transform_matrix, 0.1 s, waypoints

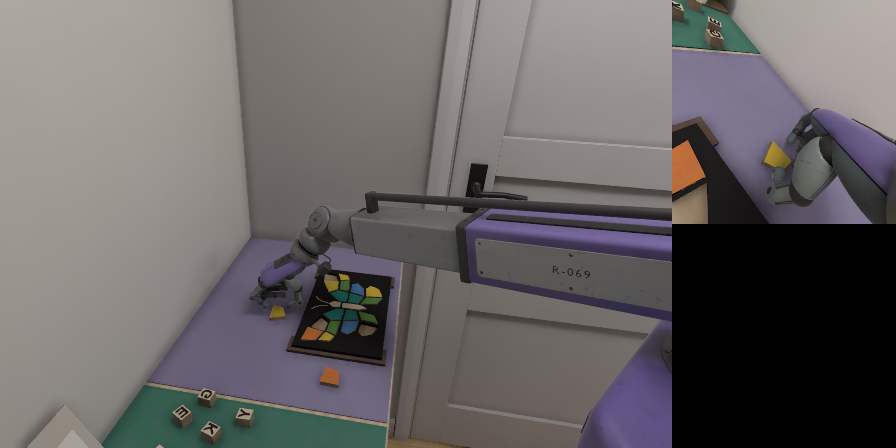R 756 180 18, 0 0 -100, 55 84 0, 19, tips 17 21 105, 17 74 105, 7 36 86, -9 31 78, -18 32 70. Base. Camera 93 599 650, 66 -59 -47, -65 -76 2
matrix: -0.835 0.550 0.000 0.756 0.550 0.835 0.000 0.180 0.000 0.000 -1.000 0.018; gripper: 0.019; thumb: 0.017 0.021 0.105; index: 0.017 0.074 0.105; middle: 0.007 0.036 0.086; ring: -0.009 0.031 0.078; little: -0.018 0.032 0.070
base: 0.000 0.000 0.000

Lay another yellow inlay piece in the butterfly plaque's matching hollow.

matrix: -0.829 0.559 -0.003 0.756 0.559 0.829 0.001 0.180 0.003 -0.001 -1.000 0.013; gripper: 0.018; index: 0.017 0.074 0.106; middle: 0.006 0.036 0.087; little: -0.018 0.032 0.071
